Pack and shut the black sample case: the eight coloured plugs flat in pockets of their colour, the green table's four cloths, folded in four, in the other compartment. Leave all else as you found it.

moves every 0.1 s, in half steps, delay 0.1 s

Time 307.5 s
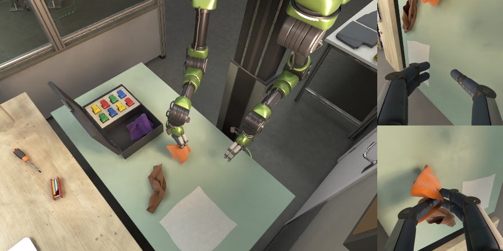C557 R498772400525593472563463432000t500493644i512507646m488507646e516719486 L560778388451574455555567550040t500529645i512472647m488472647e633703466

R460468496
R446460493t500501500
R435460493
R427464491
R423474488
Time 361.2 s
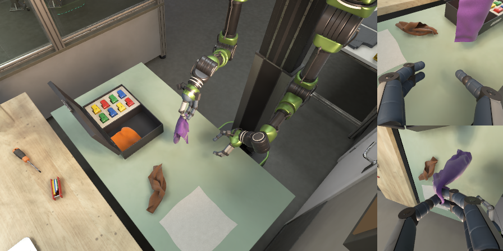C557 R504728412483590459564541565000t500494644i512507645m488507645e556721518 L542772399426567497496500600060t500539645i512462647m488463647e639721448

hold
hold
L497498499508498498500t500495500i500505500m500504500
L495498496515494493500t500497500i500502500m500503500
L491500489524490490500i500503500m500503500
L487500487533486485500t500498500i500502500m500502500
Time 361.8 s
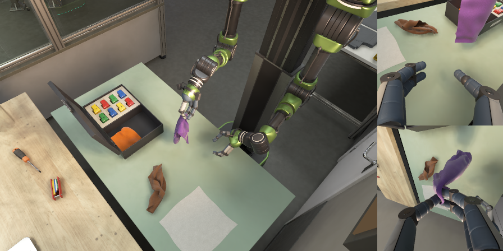C557 R504728412483590459564541565000t500494644i512507645m488507645e556721518 L542772398427569499494496600054t500536645i512465647m488465647e638721447

L483500484538484482500t500494499i500505499m500504499
L482500483540482481500t500498500i500501500m500502500
L483502484540482481500
L483502487540482481500m500499500
L483500487540482481500
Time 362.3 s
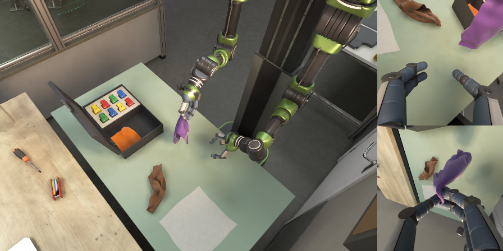C557 R504729411483590459564541565000t500494644i512507645m488507645e556721518 L538773395436576510481472594049t500533645i512467647m488468647e632721440

L481500488540480481500
L481500488540480481500
L480502491541482480500
L480502491541482480500
L480502491540482481500
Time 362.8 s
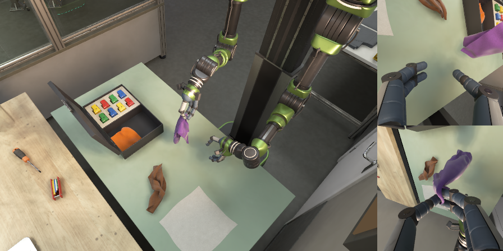C557 R504728412483590459564541565000t500494644i512507645m488507645e556721518 L534774393446580526462449577050t500534645i512467647m488467646e624720430

L481502493540482481500
L480502494540482481500
L481502495541482482500
L481502495540480481500
L482502497539480479500
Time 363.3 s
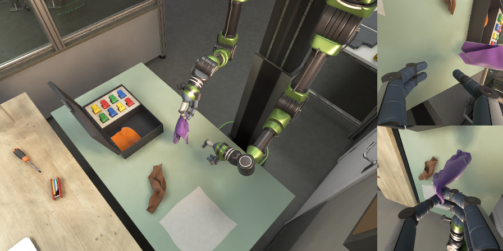C557 R504728412483590459564541565000t500494644i512507645m488507645e556721518 L530774391452578541447437557050t500534645i512467647m488467646e619718424

L480502498534480475500
L478502502529480471500
L474502504524480467500
L473502505522480463500
L469502507521480462500
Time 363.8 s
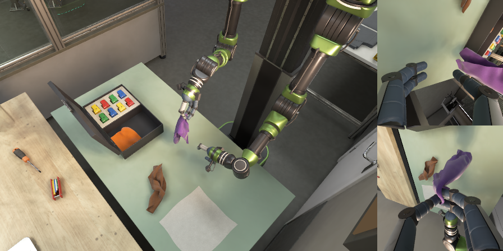C557 R504728411483590459564541565000t500494644i512507645m488507645e556721518 L526775391461576552428440534050t500534645i512467647m488467646e615717419

L467502508521480462500
L465502512521480462500
L463502513520480460500
L463504516520480460500
L461502517518480461500
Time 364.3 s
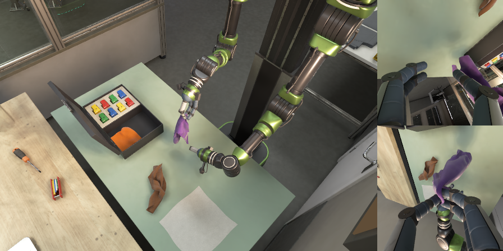C557 R504728412483590459564541565000t500494644i512507645m488507645e556721518 L519776393475577559410459515050t500534645i512467647m488467646e609714416

L460504519519482463500
L460504519519482463500
L460504519519482463500
L466502518517482466500
L473500517512486474500
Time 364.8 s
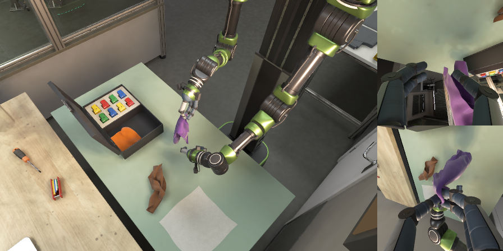C557 R504728412483590459564541565000t500494644i512507645m488507645e556721518 L511777397487573567401484499050t500534645i512467647m488467646e599710412

L484500512507492484500
L492500507503496493500
L499498503
hold
R503500501
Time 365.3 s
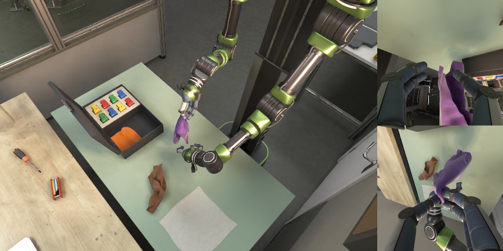C557 R504728412483590459564541565000t500494644i512507645m488507645e556721518 L508777399491571570400494493050t500534645i512467647m488467646e595708411

L503498501500500500500
L500500504t500499500i500501500m500501500
L500500512t500496500i500504500m500504500
L497502523t500499500i500501500m500501500
L496504533t500496500i500503500m500503500
L493504539t500499500
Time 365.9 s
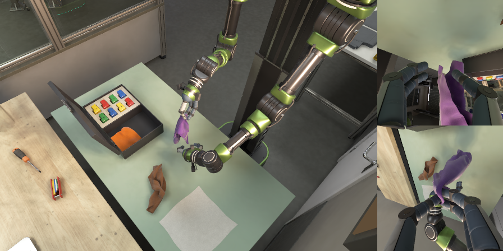C557 R504729411483590459564541565000t500494644i512507645m488507645e556721518 L508778400491571570400494493046t500531645i512469647m488469647e595708411

L493506542t500497500i500503500m500503500
L493506542t500500501i500501500m500501500
L494506544
L493504539t500501500
L495504534
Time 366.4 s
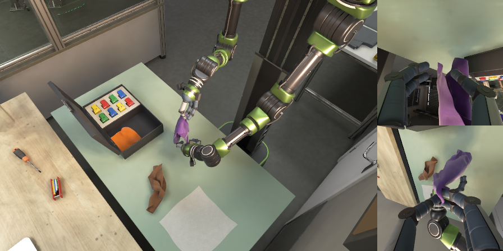C557 R504729412483590459564541565000t500494644i512507645m488507645e556721518 L507779409491571570400494493042t500530646i512471647m488471647e597710417

L497504525
hold
hold
hold
hold
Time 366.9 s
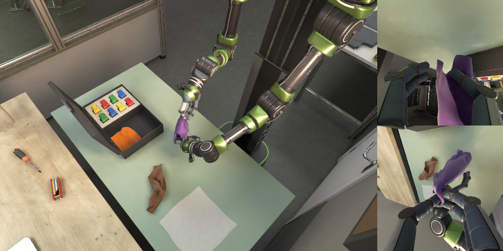C557 R504729412483590459564541565000t500494644i512507645m488507645e556721518 L506780412491571570400494493042t500530645i512471647m488471647e597711418

Lt500495500i500505500m500505500
hold
Lt500495500i500505500m500505500
Lm500502500
Lt500494498i500505499m500505499
Lt500498500i500502500m500502500
Lt500495499i500504499m500504499
Lt500500501i500501500m500501500
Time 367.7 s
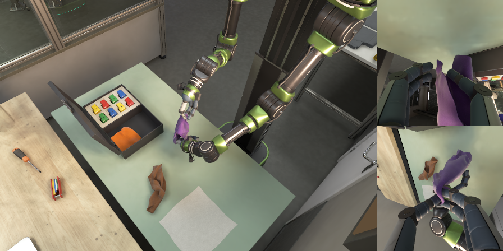C557 R504729412483590459564541565000t500494644i512507645m488507645e556721518 L506780412491571570400494493023t500521645i512480646m488480646e597711418

Lt500498500i500503500m500502500
Lt500499501m500502501
Lt500498500i500501500m500501500
Lt500493498i500504499m500505499
Lt500499500i500501500m500501500
Lt500496499i500503499m500504499
Lt500502501i500498501m500499501
Lt500498500i500501500m500502500
Lt500499501i500501501m500502501
Lt500499500i500501500m500501500
Lt500495498i500504499m500504499
Lt500499500i500501500m500501500
Lt500496499i500503499m500504499
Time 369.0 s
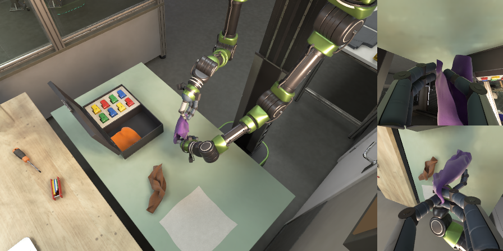C557 R504729412483590459564541565000t500494644i512507645m488507645e556721518 L506780412491571570400494493011t500513644i512485646m488486646e597711418

Lt500502502i500500501m500500501
hold
Lt500503501
Lm500499500
hold
Lt500495500i500504500m500505500
Li500505500
Lt500495500i500505500m500505500
Lt500495500i500506500m500506500
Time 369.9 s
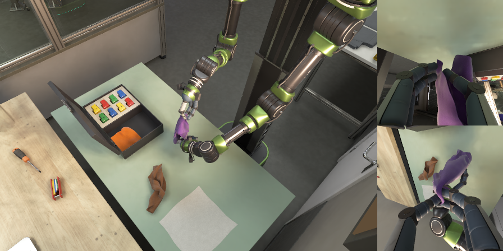C557 R504729412483590459564541565000t500494644i512507645m488507645e556721518 L506780412491571570400494493007t500512646i512488647m488489647e597711418

Lt500495500i500506500m500506500
Lt500495500i500506500m500506500
Lt500495500i500506500m500506500
Lt500494499i500506499m500506499
Lt500494498i500504498m500506498
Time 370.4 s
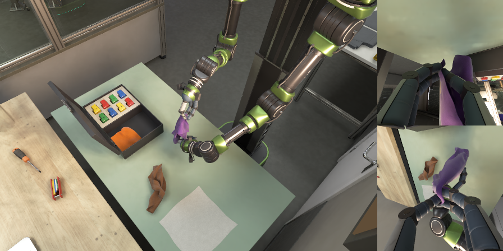C557 R504729412483590459564541565000t500494644i512507645m488507645e556721518 L506780412491571570400494493000t500507646i512495648m488494648e597711418

Lt500491496i500507497m500509496
hold
hold
hold
hold
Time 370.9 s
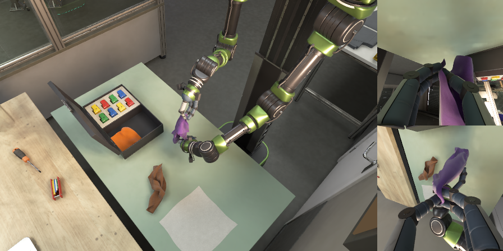C557 R504729412483590459564541565000t500494644i512507645m488507645e556721518 L506780412491571570400494493000t500507647i512495648m488495648e597711418

hold
hold
hold
hold
hold
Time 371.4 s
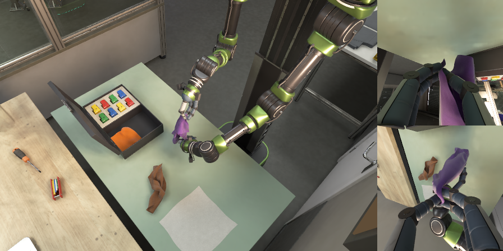C557 R504729412483590459564541565000t500494644i512507645m488507645e556721518 L506780412491571570400494493000t500507647i512495648m488495648e597711418

hold
R503500505499506498500 L509496495496502505500
R503500510497512495500 L515494486490502511500
R505502516492522491500 L527490475481504519500
R506504522490530487500 L533486466473506525500
R506506525487534487500 L537482461468506529500
R508506525487536487500 L537480461468508531500
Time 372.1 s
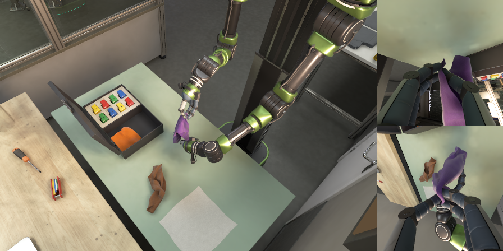C557 R504729414483589458574540554000t500494644i512507645m488507645e558721521 L509779408484577562402483497000t500507647i512495648m488495648e605715421

R508506525487536487500 L535480460468508531500
R510508524486536485500 L531480463468508531500
R510508524486536485500 L526478466465506531500
R512508523487534482500 L523476468465508531500
R514508524487532482500 L519474470463510524500
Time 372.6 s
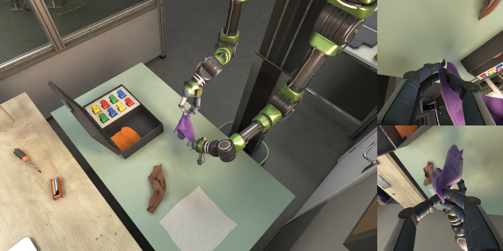C557 R505731418481587454587536533000t500494644i512507645m488507645e559721524 L515775400471583547407464507000t500507647i512495648m488495648e614718426

R514508524487532482500 L516472472460510519500
R516508523487530482500 L514470473458512516500
R516508523488530484500 L512468474457512514500
R514510524487530482500 L511466475459512513500
R514508524487530482500 L509462476459512513500
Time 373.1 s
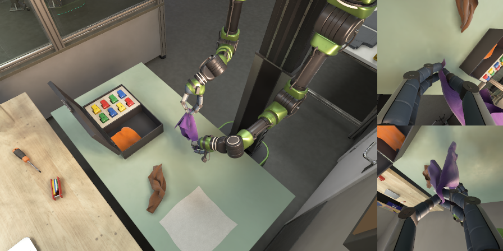C557 R508733422481585450596527509000t500494644i512507645m488507645e560721528 L518770393461588525415455525000t500507647i512495648m488495648e620720430

R516508523487530482500 L509460476456512512500
R516508523489530481500 L506458480456512512500
R515508521489530481500 L506458482456512512500
R514508520489530481500 L503458486456512512500
R516508518486530480500 L500456488457510510500
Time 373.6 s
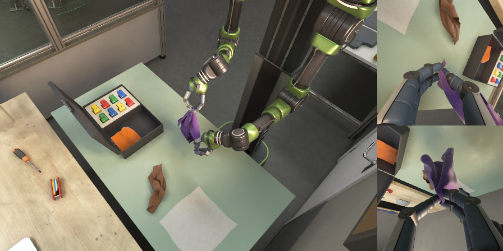C557 R511735427481582446598512485000t500494644i512507645m488507645e561720532 L519761387453588500422458547000t500507647i512495648m488495648e626721435

R519510519485530479500 L498454492457510507500
R520510518484532477500 L492448495455510504500
R522510517484532477500 L492446498456510501500
R523508514483532475500 L489442502455510499500
R524508513483532475500 L486440504456510496500
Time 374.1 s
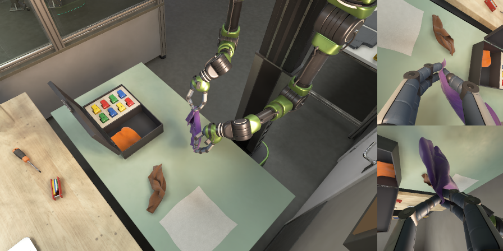C557 R514737430481579442594497465000t500494644i512507645m488507645e561720535 L518753385448583479428471562000t500506647i512496648m488495648e628721437

R526508512484534474500 L484438508454508497500
R528508511486532476500 L482438509456508496500
R524506509488528479500 L485446509461508498500
R519504507488522484500 L487456510470506497500
R512502504 L492472507481504500500
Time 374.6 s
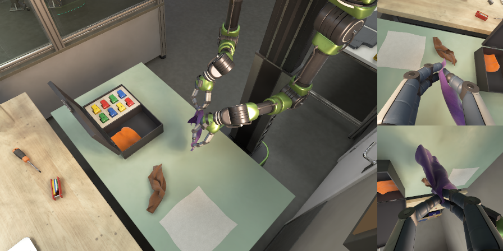C557 R519738432480576438581477446000t500494644i512507645m488507645e561720537 L514741386448574458431493572000t500506647i512496648m488495648e628721438

R507502503497506495500
R503500501
hold
hold
hold
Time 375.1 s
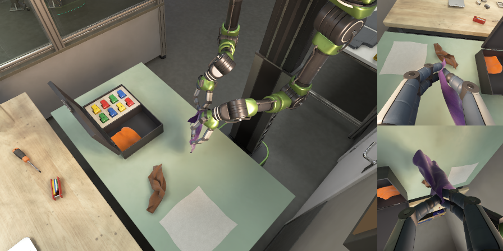C557 R520739432480575437577472443000t500494644i512507645m488507645e561720537 L513737386447571453433500574000t500506647i512496648m488495648e628721438

hold
hold
hold
L503500501
hold
